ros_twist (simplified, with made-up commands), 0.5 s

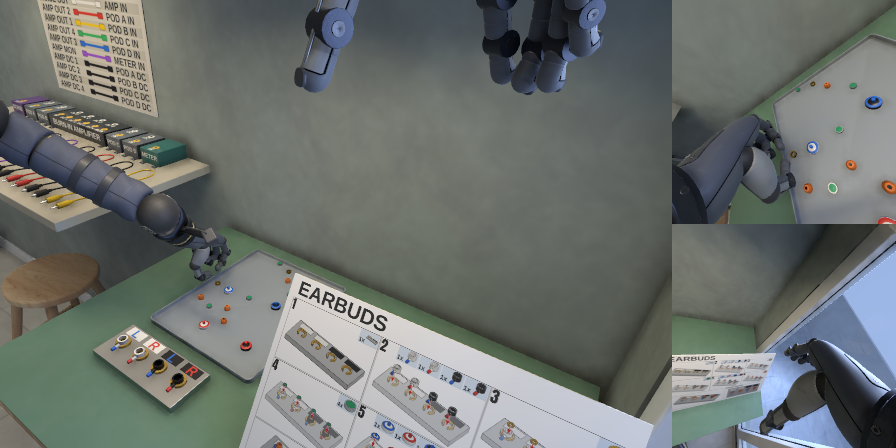R 480 -100 582, 0 0 -100, 100 0 0, 96, tips 15 -12 123, 21 106 124, 4 106 125, -13 107 122, -28 104 102. L 412 508 37, 0 0 -100, -75 -66 0, 6, tips 17 -32 106, 18 -63 107, 7 -43 74, -9 -40 66, -21 -39 60. Base. Camera 350 -301 618, 34 80 -49, 93 -37 6

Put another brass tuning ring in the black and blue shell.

right_twist: {linear: {x: 0.000, y: 0.000, z: 0.000}, angular: {x: 0.00, y: 0.00, z: 0.00}}
right_gripper: {position: 0.096}
right_thumb: {thumb_x: 0.000, thumb_y: 0.000, thumb_z: 0.000}
right_index: {index_x: 0.000, index_y: 0.000, index_z: 0.000}
right_middle: {middle_x: 0.000, middle_y: 0.000, middle_z: 0.000}
right_ring: {ring_x: 0.000, ring_y: 0.000, ring_z: 0.000}
right_little: {little_x: 0.000, little_y: 0.000, little_z: 0.000}
left_twist: {linear: {x: 0.014, y: 0.016, z: -0.020}, angular: {x: 0.00, y: 0.01, z: -0.04}}
left_gripper: {position: 0.006}
left_thumb: {thumb_x: 0.000, thumb_y: 0.000, thumb_z: 0.000}
left_index: {index_x: 0.000, index_y: 0.000, index_z: 0.000}
left_middle: {middle_x: 0.000, middle_y: 0.000, middle_z: 0.000}
left_ring: {ring_x: 0.000, ring_y: 0.000, ring_z: 0.000}
left_little: {little_x: 0.000, little_y: 0.000, little_z: 0.000}
cmd_vel: {linear: {x: 0.000, y: 0.000}, angular: {z: 0.000}}
